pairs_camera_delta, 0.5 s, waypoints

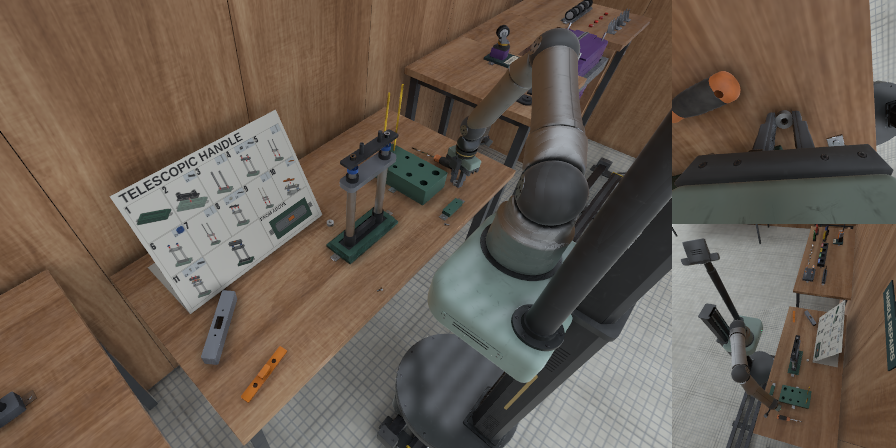R 425 -150 1408, 0 67 74, 51 64 -57, 21. Base. Camera 1633, 0 -67 -74

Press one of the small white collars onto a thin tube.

position x=-7 y=-37 z=-24 grip=-10 | base forward=+0 left=+0 turn_left=+0.0
